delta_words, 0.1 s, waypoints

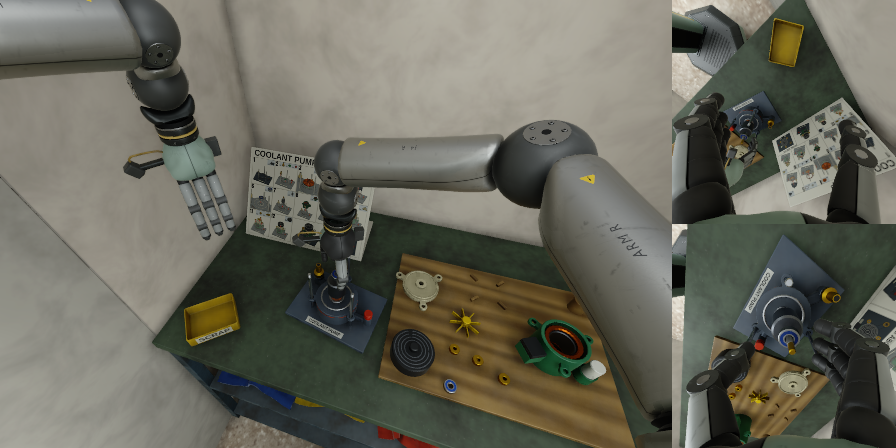R 3 591 431, -1 100 0, -20 0 98, 68, tips 0 -44 145, 23 42 146, 0 42 147, -23 42 147. L -255 394 444, 0 100 -1, -51 1 86, 126, tips 0 76 145, 23 -74 147, 0 -74 147, -23 -74 147. Base. Head -1 45. Camera 1619, 0 71 70, 100 0 0

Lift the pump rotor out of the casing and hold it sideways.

R down 21 tipaway 0 close 1t500500500i500499500r500500500 L right 0 tipaway 0 B500500500
